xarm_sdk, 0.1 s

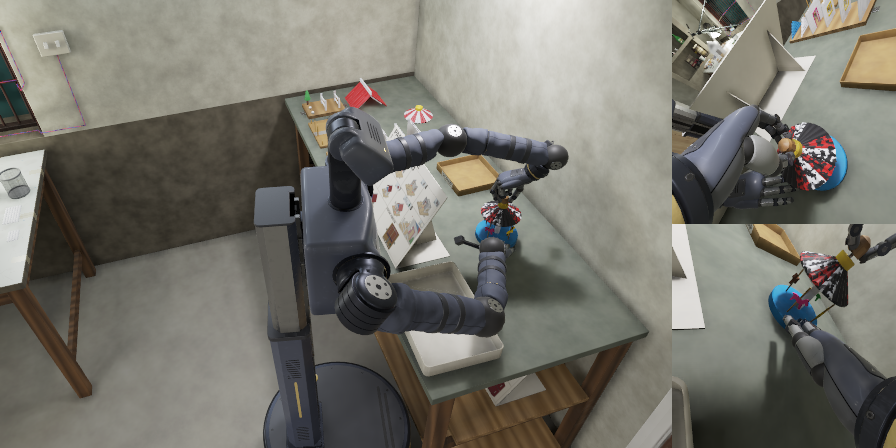R 523 210 4, 3 4 -100, 55 83 5, 30, tips 56 104 74, 26 143 97, 5 154 101, -18 145 98, -40 123 85. L 593 351 171, 0 1 -100, 92 -40 0, 17, tips 14 -31 124, 24 -64 125, 5 -63 125, -10 -43 56, -22 -41 51. Base. Camera -22 -912 1273, 4 74 -68, 100 -8 -3
right.set_servo_cartesian([522.9, 209.8, 4.1, 177.4, 0.1, 146.3])
right.set_gripper_position(261)
right.move_thumb(55.8, 103.9, 74.1)
right.move_index(26.4, 143.1, 97.0)
right.move_middle(4.6, 153.7, 101.5)
right.move_ring(-17.8, 144.8, 97.6)
right.move_little(-39.6, 122.8, 84.9)
left.set_servo_cartesian([593.2, 351.4, 170.7, -179.7, -0.7, 66.4])
left.set_gripper_position(151)
left.move_thumb(14.3, -31.3, 123.8)
left.move_index(24.0, -63.7, 125.0)
left.move_middle(5.5, -63.0, 125.1)
left.move_ring(-9.8, -42.8, 55.7)
left.move_little(-21.7, -41.4, 51.1)
base.move(0.0, 0.0, 0.0)

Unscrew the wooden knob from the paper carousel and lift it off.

right.set_servo_cartesian([521.8, 205.4, -3.7, 180.1, 0.0, 146.0])
right.set_gripper_position(125)
right.move_thumb(56.0, 104.0, 74.2)
right.move_index(26.4, 143.5, 96.7)
right.move_middle(3.7, 137.8, 115.4)
right.move_ring(-17.9, 144.8, 97.6)
right.move_little(-39.7, 122.1, 85.5)
left.set_servo_cartesian([593.3, 352.3, 171.1, -179.8, -0.3, 67.0])
left.set_gripper_position(20)
left.move_thumb(17.3, -49.0, 117.9)
left.move_index(22.7, -57.1, 123.2)
left.move_middle(5.5, -54.9, 122.2)
left.move_ring(-10.0, -42.7, 55.6)
left.move_little(-21.3, -41.4, 51.2)
